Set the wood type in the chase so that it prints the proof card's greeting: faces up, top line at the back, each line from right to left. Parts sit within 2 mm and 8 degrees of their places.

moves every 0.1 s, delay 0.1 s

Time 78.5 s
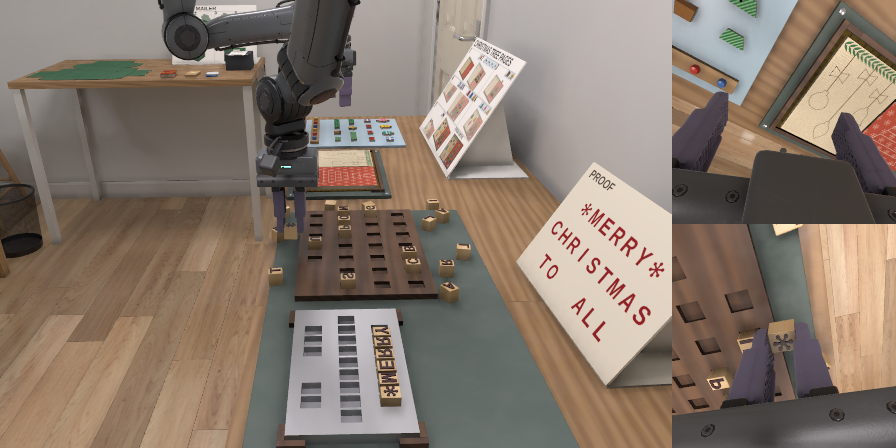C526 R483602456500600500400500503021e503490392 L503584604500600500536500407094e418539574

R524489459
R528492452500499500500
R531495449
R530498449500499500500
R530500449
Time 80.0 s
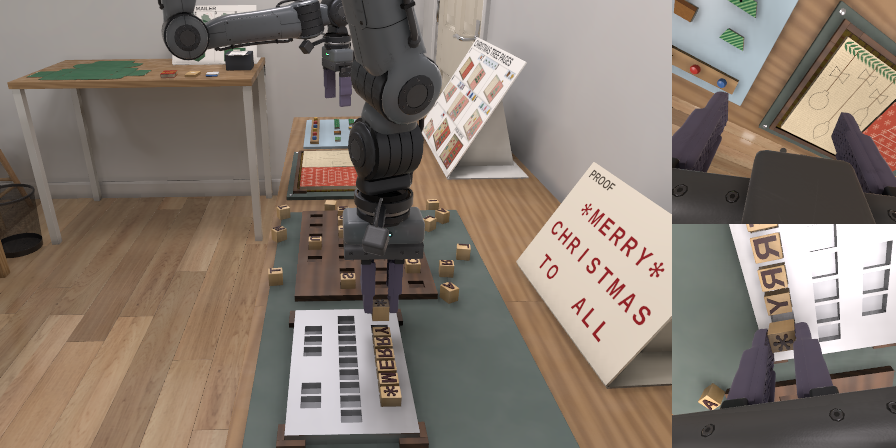C526 R515604400500600500400500499021e497463381 L503584604500600500536500407094e418539574

hold
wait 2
R500507500
R500513500
R499513500
R500510500
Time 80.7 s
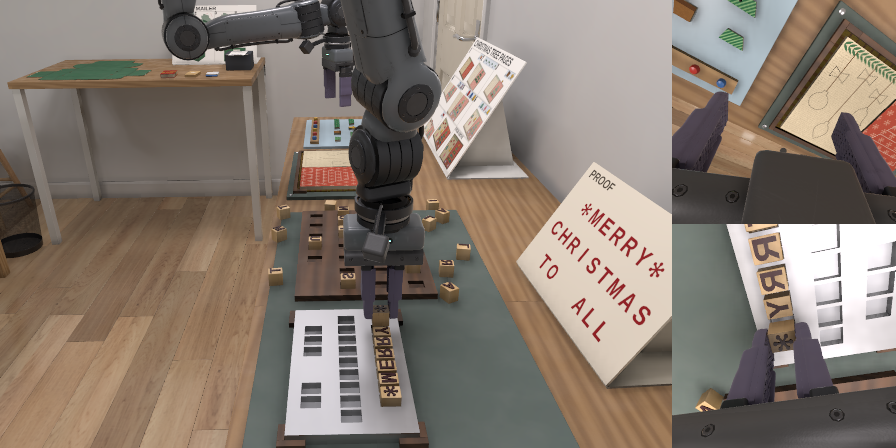C526 R515607400500600500400500499021e498466381 L503584604500600500536500407094e418539574

R500508499
R500507500
hold
hold
R500501500500500500510
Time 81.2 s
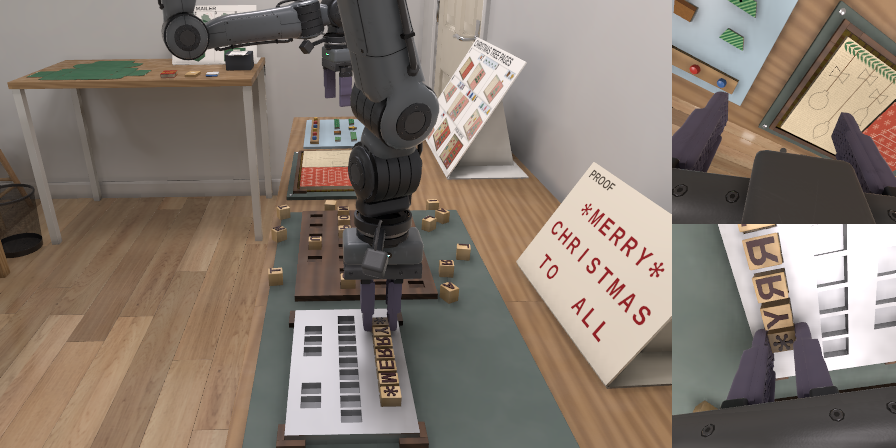C526 R515611400500600500400500499021e499469382 L503584604500600500536500407094e418539574

R500501500500500500509
hold
hold
R500498500
R500489500
R502481503
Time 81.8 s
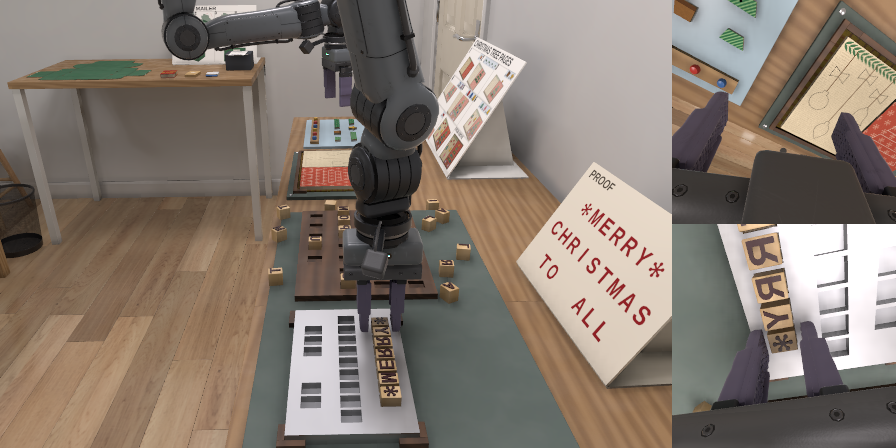C526 R514611400500600500400500499030e499469382 L503584604500600500536500407094e418539574

R506478512
R510478525
R516483541
R521489553
R523496559e519523514
